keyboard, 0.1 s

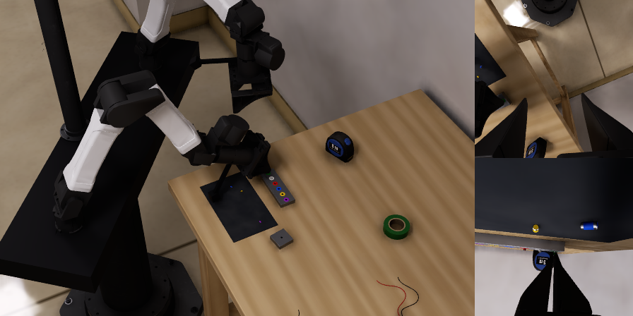R 37 1471 1374, 76 52 38, -45 1 89, 2. L -42 1355 1515, 4 100 0, -8 1 100, 75. Camera 1497, -2 72 69, 100 3 0

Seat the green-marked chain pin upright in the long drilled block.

R> z15
